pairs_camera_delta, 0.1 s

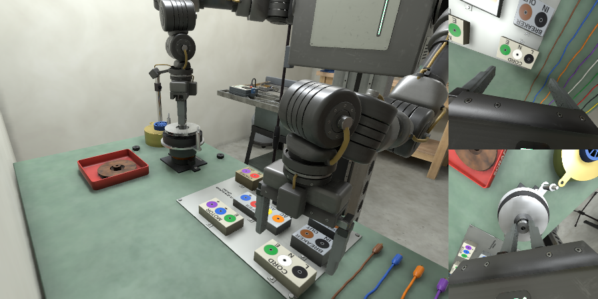R -130 -95 819, -3 92 40, 2 -40 92, 23. L 108 145 409, -3 92 40, 74 29 -60, 110. Base. Camera 1253, 3 -92 -40

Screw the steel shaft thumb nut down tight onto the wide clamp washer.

R: position x=-1 y=+0 z=+0 rotation rx=-1.0 ry=+28.0 rz=+12.2 grip=-23 | L: position x=+0 y=+1 z=+0 | base forward=+0 left=+0 turn_left=+0.0
